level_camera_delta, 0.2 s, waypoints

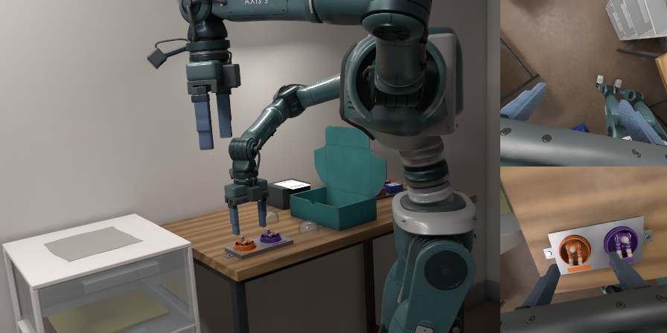R -37 432 1389, 0 100 0, 81 0 59, 76. L -64 116 880, 0 100 0, 20 0 98, 110. Base. Camera 501, -2 19 98, 100 8 0

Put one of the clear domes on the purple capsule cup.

R534490523500476500500 L500500500 B500500500
